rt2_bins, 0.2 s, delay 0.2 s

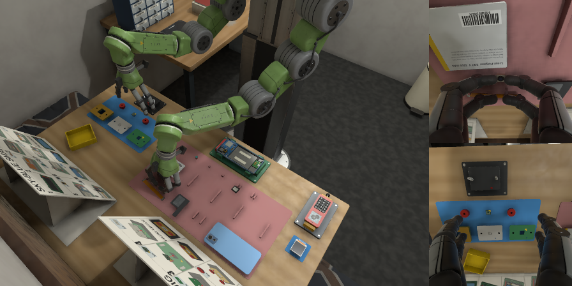R 425 -285 106, 0 0 -100, 0 100 0, 126, tips 18 -74 147, 18 74 147, -18 74 147, -18 -74 147. L 593 0 4, 26 -2 -97, 9 100 0, 9, tips 19 12 130, 18 -13 131, -18 -12 130, -18 11 130. Base. Camera 894 444 889, -50 -37 -79, -61 79 1

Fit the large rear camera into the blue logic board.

0 128 128 128 128 128 128 0 128 128 128 128 128 128 128 128 128 128 128 128 128 128 132 128 128 128 242 128 128 128 128 128 128 128 128 128 128 128 128 128 128 128
